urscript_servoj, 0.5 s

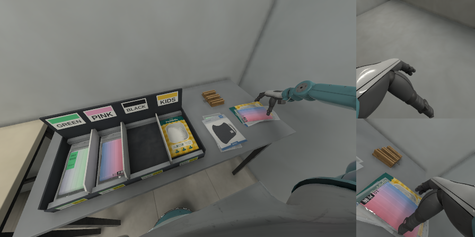R joints 95 84 -118 63 124 -26 -28, 451 -672 83, 7 -1 -100, 98 -19 7, 96, tips 15 -10 124, 22 103 125, 4 103 125. L joints 140 62 -24 134 69 -115 136, 207 298 752, 83 -50 24, -45 -86 -24, 96, tips 15 12 123, 21 -106 124, 4 -106 125. Torso joints 340. Base. Head -20 48. Camera 131 -27 555, 63 -23 -74, -34 -94 0
servoj([1.6508, 1.4674, -2.0569, 1.1053, 2.1727, -0.4459, -0.4960]) # right
rq_move(0) # right
set_thumb([0.015, -0.010, 0.124]) # right
set_index([0.022, 0.103, 0.125]) # right
set_middle([0.004, 0.103, 0.125]) # right
servoj([2.4429, 1.0822, -0.4111, 2.3431, 1.2012, -2.0092, 2.3706]) # left
rq_move(0) # left
set_thumb([0.015, 0.012, 0.123]) # left
set_index([0.021, -0.106, 0.124]) # left
set_middle([0.004, -0.106, 0.125]) # left
set_torso([0.340])
set_base([0.000, 0.000, 0.0000])
set_head([-0.3488, 0.8375])

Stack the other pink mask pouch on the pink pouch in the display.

servoj([1.3635, 1.3846, -1.9480, 1.0038, 2.5837, -0.3274, -0.8436]) # right
set_middle([0.004, 0.104, 0.125]) # right
set_base([0.000, 0.000, 0.0001])
set_head([-0.3473, 0.8389])
